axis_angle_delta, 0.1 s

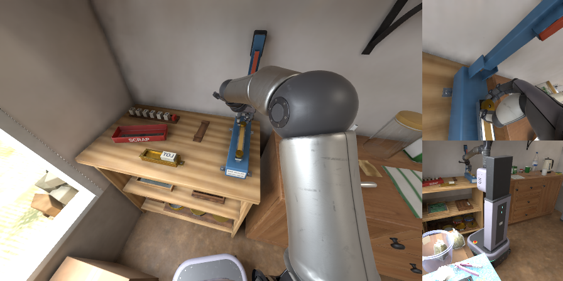R 594 -205 898, 1 -1 -100, 41 -91 1, 20, tips 13 22 104, 21 53 106, 6 57 105, -9 36 47. Base. Head -7 46. Camera 133 -10 1283, 69 -8 -72, -12 -99 0

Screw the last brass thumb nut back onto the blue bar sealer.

position: -0.3 0.0 -0.1; rotation: 0.42 0.78 -0.46 0.8; gripper: 2.2; thumb: 0.0 -0.2 0.0; index: 0.0 0.1 0.0; middle: 0.0 0.2 0.0; ring: 0.0 0.0 0.0
base: 0.0 0.0 0.0
head: -0.1 0.0
